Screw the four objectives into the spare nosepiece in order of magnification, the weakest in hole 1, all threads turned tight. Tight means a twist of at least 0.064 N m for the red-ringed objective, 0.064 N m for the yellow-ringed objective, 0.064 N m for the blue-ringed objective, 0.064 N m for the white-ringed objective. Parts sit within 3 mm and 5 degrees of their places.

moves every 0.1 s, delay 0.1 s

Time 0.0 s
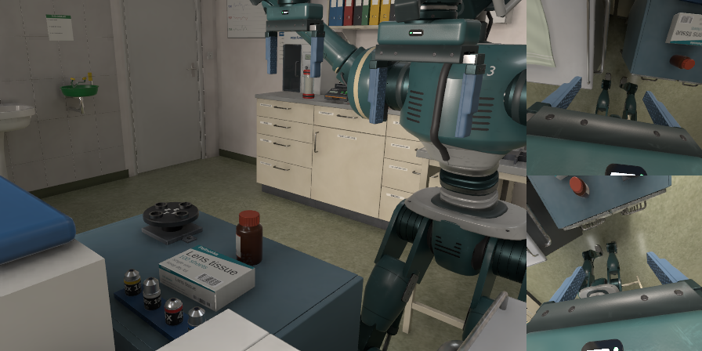C517 R512517474501600501433500574110e510476548 L548527389500600500432500573110e621484382

hold
B501499505
B504498516
B508496532
B512494546
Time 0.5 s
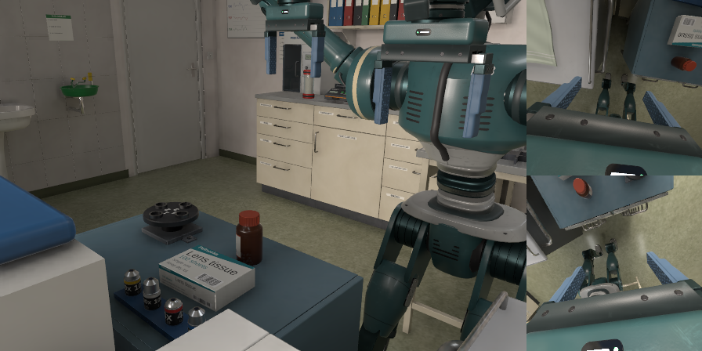C517 R512517469501600500429500571110e505476542 L552526385500600500429500570110e625484382

B515493558
B517492565
B518492569
B518492569
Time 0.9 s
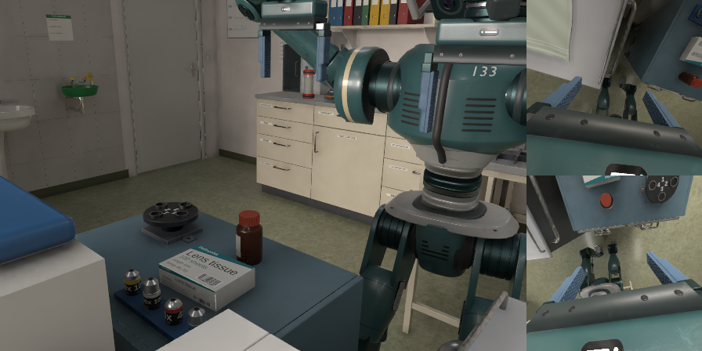C517 R511517447501600501417500556110e491476518 L566527372500600500416500555110e639484383

B517492564
B515493556
B512495544
B508497530
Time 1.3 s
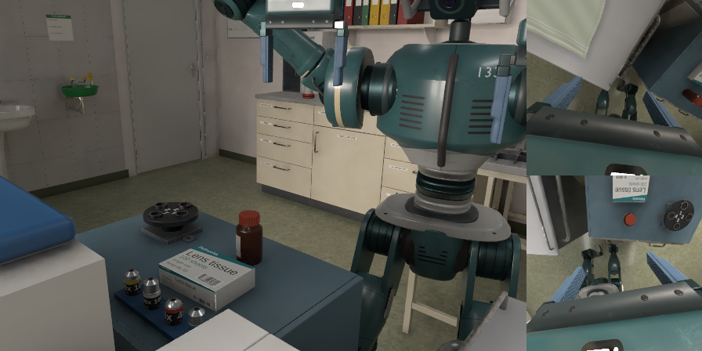C517 R514517427500600501409500541110e482476493 L581527363500600500408500540110e651484387

B503498515
hold
hold
hold
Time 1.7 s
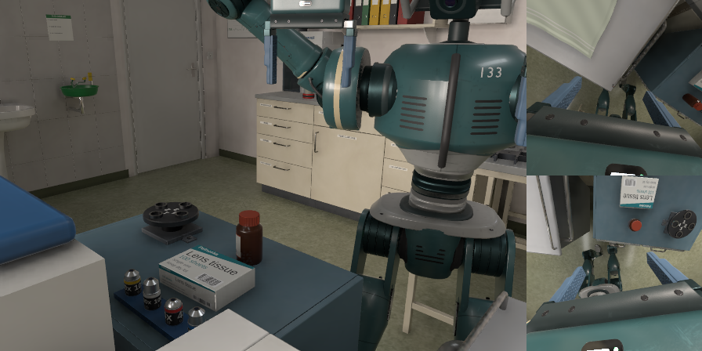C517 R515517425500600501408500538110e481476490 L584526362500600500407500537110e653484388

hold
hold
hold
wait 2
R497499500499501500500
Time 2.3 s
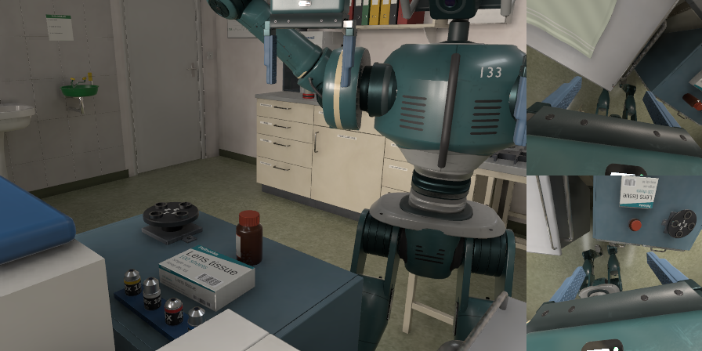C517 R515517424500600501408500538110e481476490 L584527362500600500407500537110e653484388

R493498501499502500500
R489497502498503500500e499500510
R486496503497504500500e499500514
R482494504496506499500e498502517
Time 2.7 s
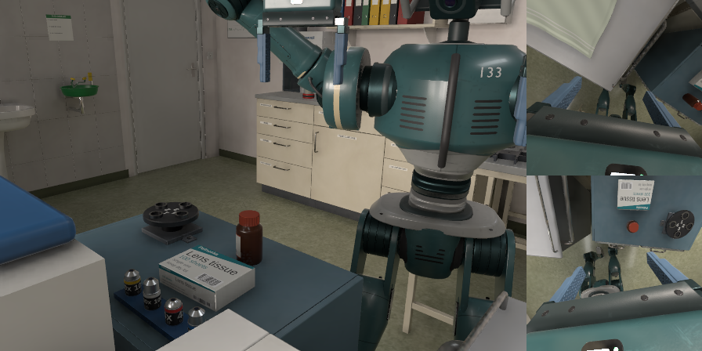C517 R511516425501600498409501542110e480476494 L584527362500600500407500537110e653484388

R478493505495507499500e497503520
R475493506494507499500e497505523
R473494508494508498500e497506525
R471494510494508497500e496509526
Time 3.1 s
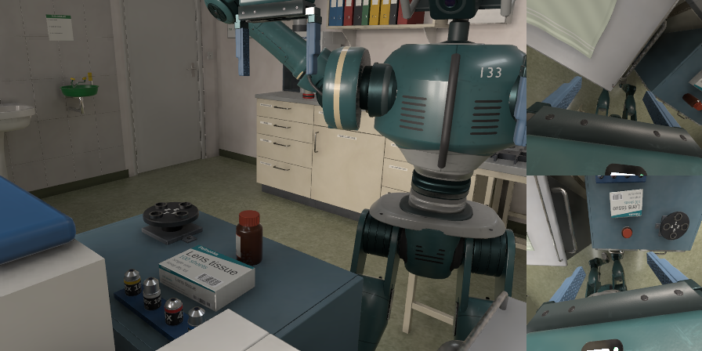C517 R500513428502599489415508552110e479479504 L584527362500600500407500537110e653484388

R469495511493508497500e495512528
R467497513492509496500e495516529
R467499514492509495500e495519529
R467502514491508495500e495522527
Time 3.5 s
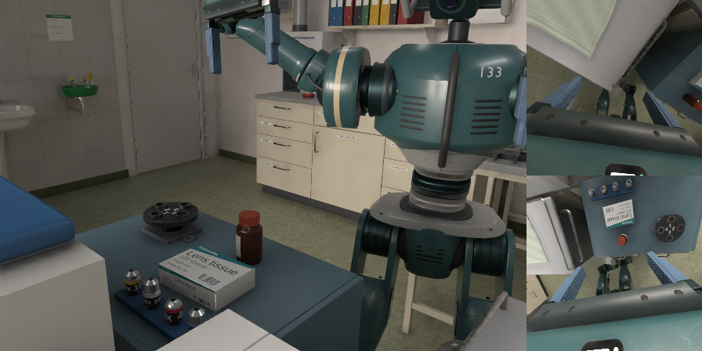C517 R486511434507597477423520561110e477486516 L584527362500600500407500537110e653484388

R468505513491507494500e494526525
R471508511491506493500e494528521
R473512509491505493500e494530518
R476515505491504492500e493533513
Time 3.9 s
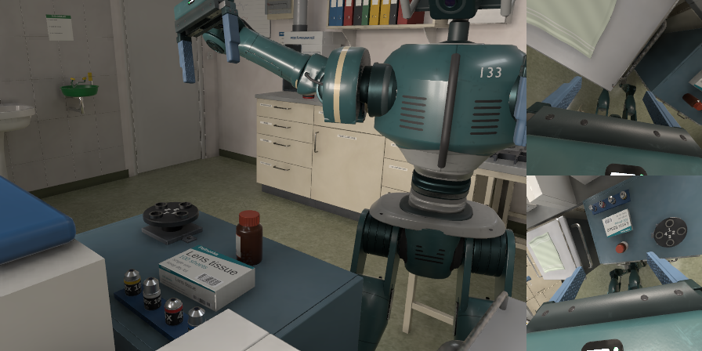C517 R473515438514591462432537564110e474498526 L584527362500600500407500537110e653484388

R481518501492502492500e492535508
R484520496492501492500e492535503
R488522491493500492500e491535496
R491525486495499492500e489536489
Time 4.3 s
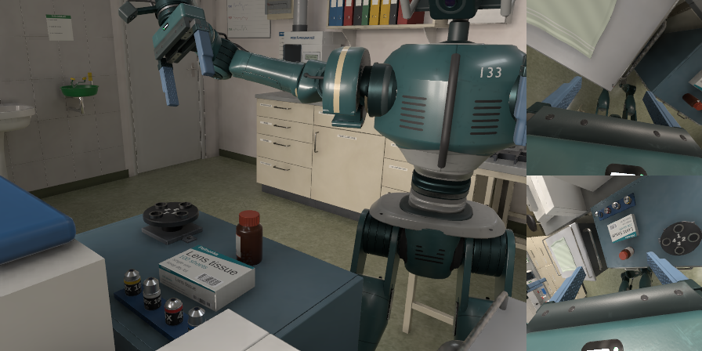C517 R466524437525583451439553559110e470514527 L584527362500600500407500537110e653484388

R494528481497498492500
R496531476500498492500e490531475 Le500500500
R499534472503498493500e490532468
R503534468506498494500e492526463
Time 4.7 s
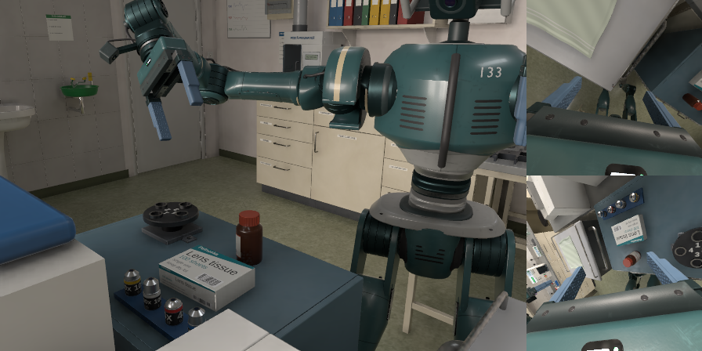C517 R464537427536579451444561557110e466528516 L584527362500600500407500537110e653484388

R507534467509498496500e494519460
R510531467511498499500e496512458
R512527467512498502500e498506456
R514522469512497504500e500500456
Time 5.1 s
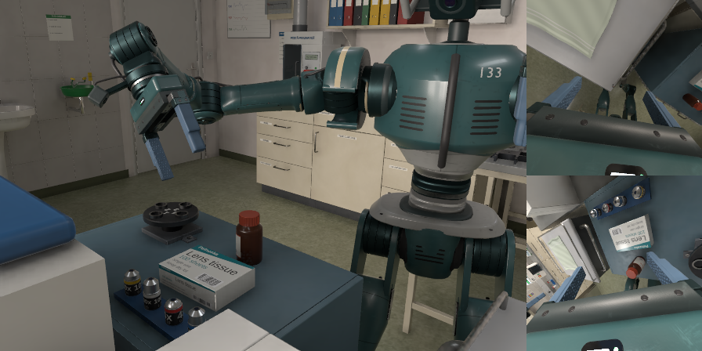C517 R468551412540585466444552564110e464534497 L584526362500600500407500537110e653484388

R514518471512497506500e502496458
R513513473511498508500e504492460
R512508475510498510500e506490463
R510505478509498511500e507487466
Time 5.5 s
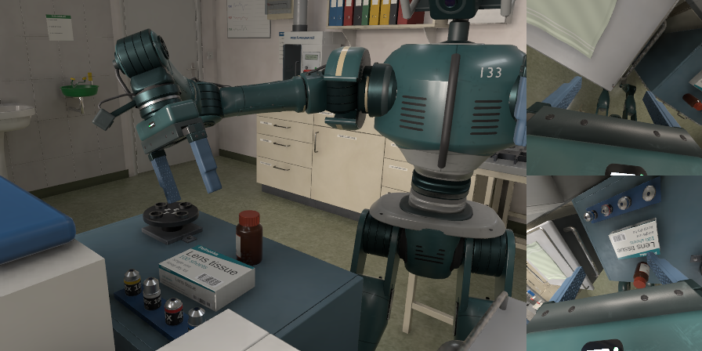C517 R474557400530594483436533569110e466531479 L584526362500600500407500537110e653484388

R507502481508499511500e508487469
R505498484507499511500e508486473
R504497487506499511500e507485477
R503495489505500511500e508485481
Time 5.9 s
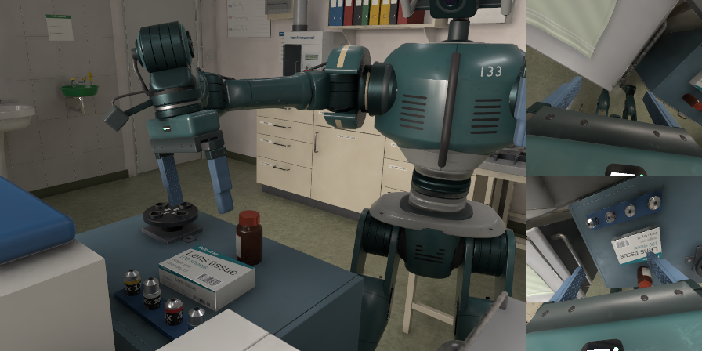C517 R477557393514599495430514570110e469525467 L584527362500600500407500537110e653484388

R502494490504500509500e507485486
R500495493503500507500
R500496495502500506500
R500497496501500504500
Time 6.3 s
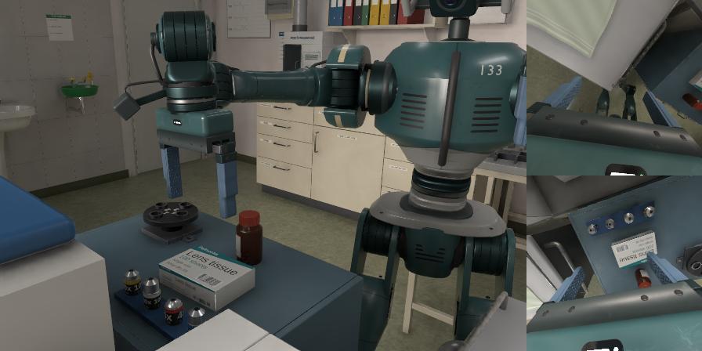C517 R477554389502600499429502571110e472520462 L584527362500600500407500537110e653484388

R500499498501501502500
R500500500
hold
hold
hold
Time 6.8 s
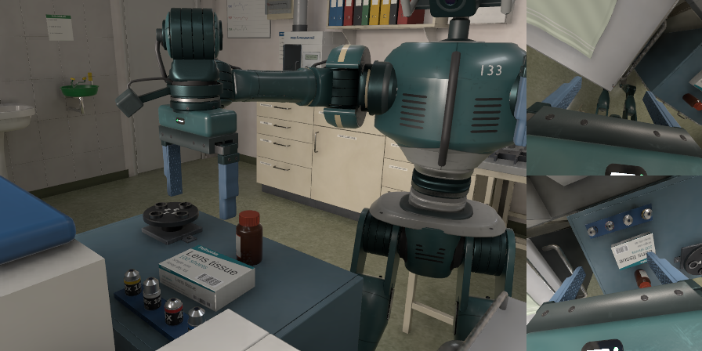C517 R477554389500600500430500571110e473520461 L584527362500600500407500537110e653484388

R496506496500491500460
R492512492500480500460
R489517489500466500460
R487520488500453501460e504502494
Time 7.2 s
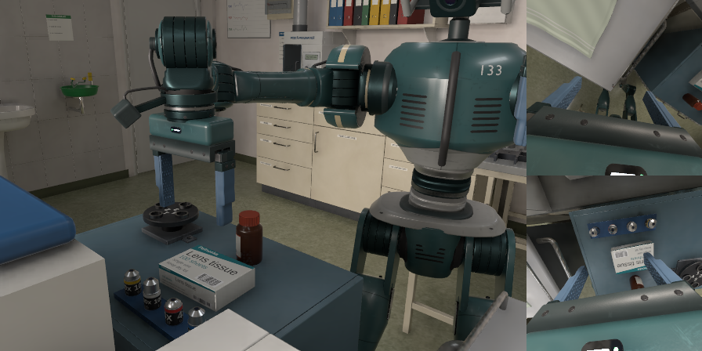C517 R474559386500600501412500548090e474521459 L584527362500600500407500537110e653484388

R488522488499448501460 Le499502501
R490522490499447501460
R491524491500448501465
R492525492500453501500e503505495
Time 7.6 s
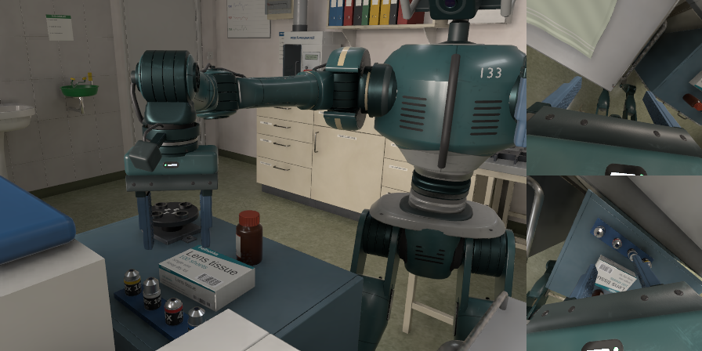C517 R469569381500600500404500471054e476525455 L584527362500600500407500537110e653484388

R495523496500471501500
R498517498500489500500
R500510499
hold
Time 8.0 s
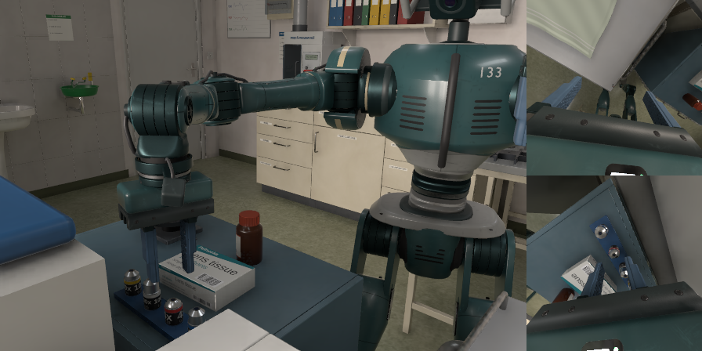C517 R468577380500600500415500447037e476527455 L584527362500600500407500537110e653484388

hold
hold
R500506500
R500514499
R500522499
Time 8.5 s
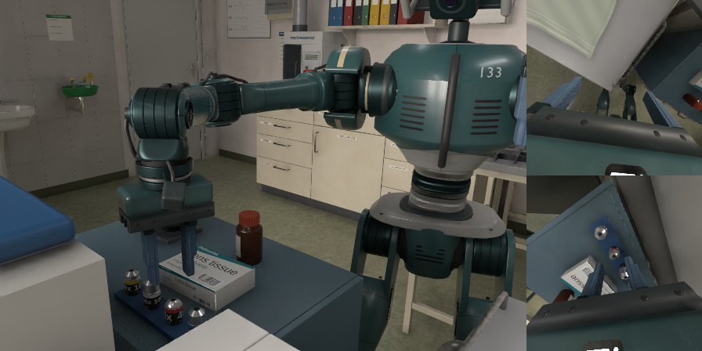C517 R468578380500600500415500447037e476528455 L584527362500600500407500537110e653484388

R500526499
R500523499
R500518499
R500514500
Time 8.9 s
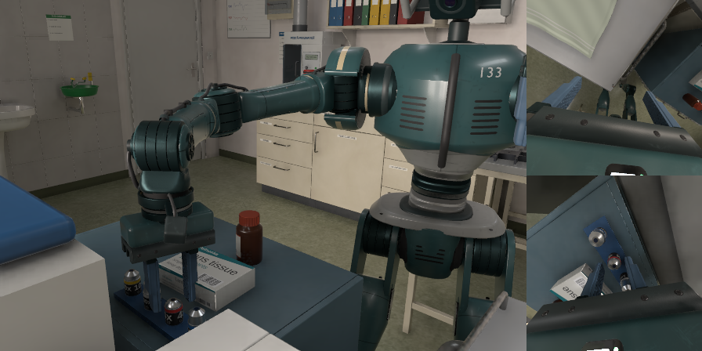C517 R468588379500600500415500447037e477533454 L584527362500600500407500537110e653484388

R500510501
R500505500
hold
R500500500
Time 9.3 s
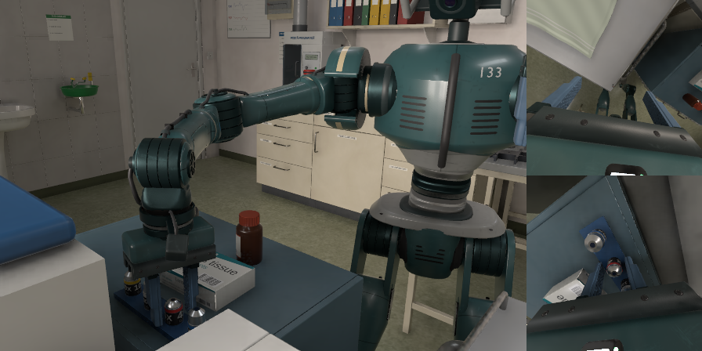C517 R468592379500600500415500447037e477534454 L584527362500600500407500537110e653484388

hold
R500500500500500500482
R500500500
hold
hold
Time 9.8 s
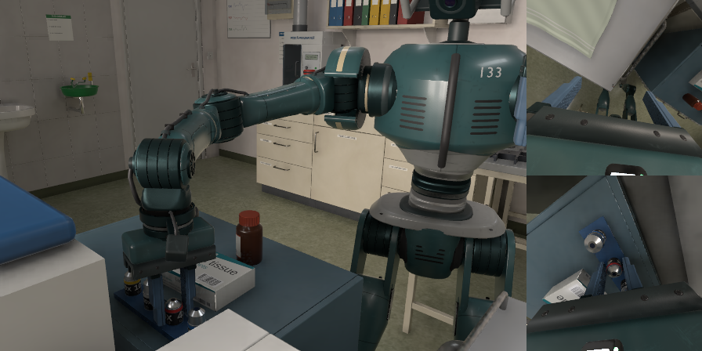C517 R468592380500600500415500447024e477534454 L584527362500600500407500537110e653484388

R500499500
R500493500
R500486500499500500495
R499476502499498500500
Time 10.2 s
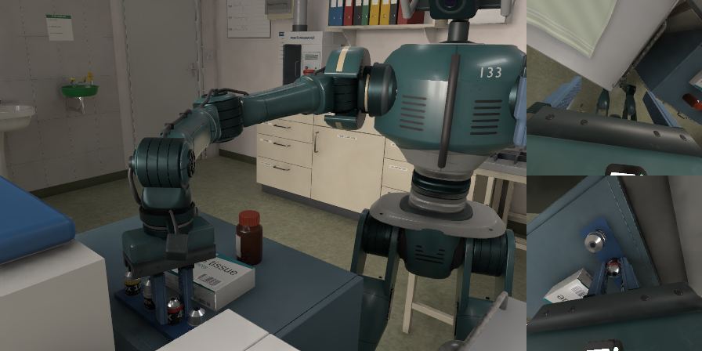C517 R468590379500600500415500447023e477533455 L584527362500600500407500537110e653484388

R498467507500493500500
R495462520501480500500
R489462535501467501500e481482533
R484470548500457501500e477485547
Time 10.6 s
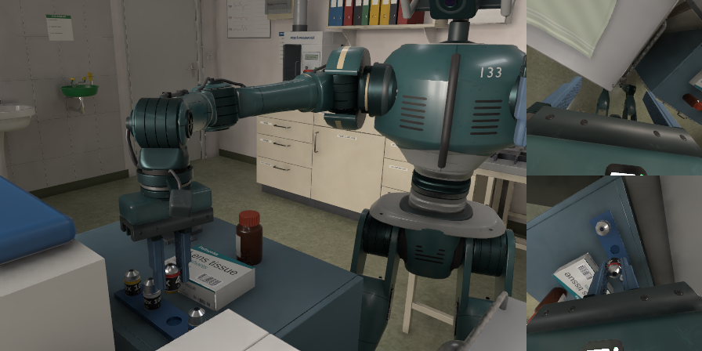C517 R466576386500600500429500430023e471526463 L584527362500600500407500537110e653484388

R482482558500452500500
R480492562501450500500
R480498563501450500500
R480500563501450501500
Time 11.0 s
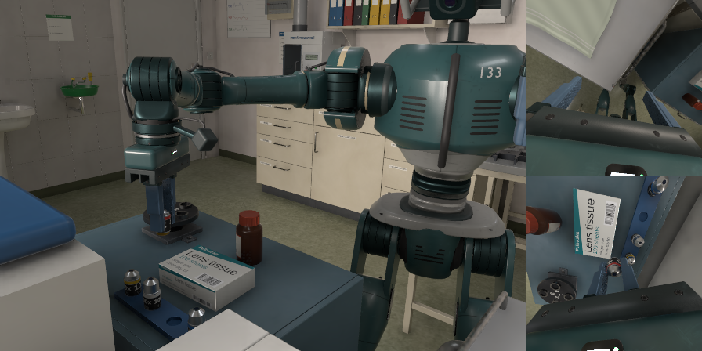C517 R458568411500600499493499400023e464525489 L584527362500600500407500537110e653484388

R480501562501450501500
R480503561501450500500
R481506559501453500500
R484511550500464501500
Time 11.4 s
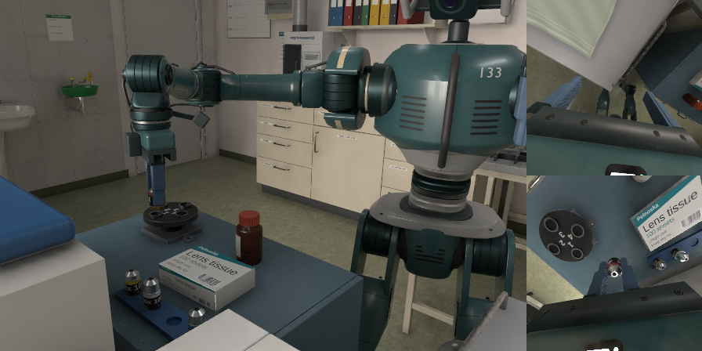C517 R449569438500600499563500422023e465525514 L584527362500600500407500537110e653484388

R487515538500477501500
R493516521501488500500
R497515507
R499510501
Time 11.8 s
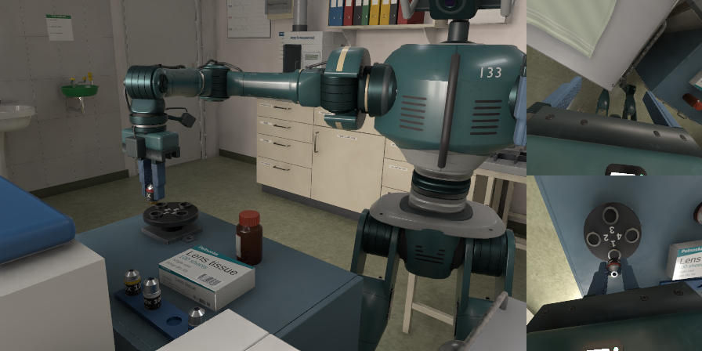C517 R445576452500600500583500445023e468524524 L584527362500600500407500537110e653484388

hold
hold
hold
R502502499
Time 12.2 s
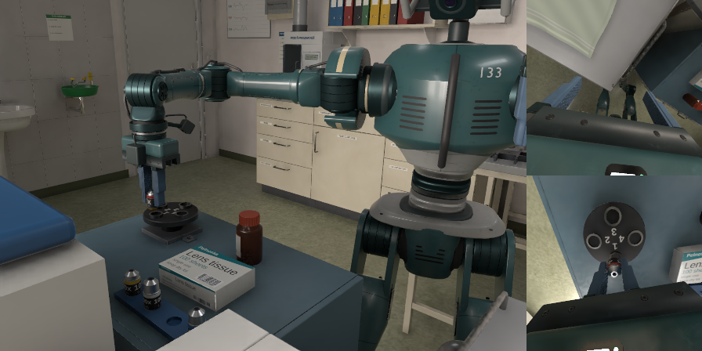C517 R445577452500600500583500445023e468524524 L584527362500600500407500537110e653484388

R503505498
R502505499
R500504500
R500503500
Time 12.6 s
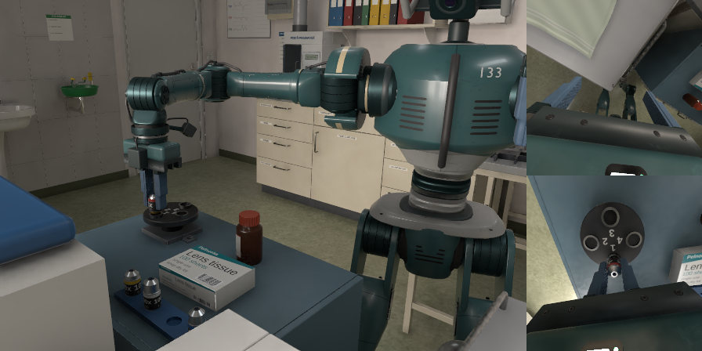C517 R445579451500600500583500445023e468525524 L584527362500600500407500537110e653484388

R500503500500504500500
R500502500500524500500
R500500500499547500500
R499499499499557499500
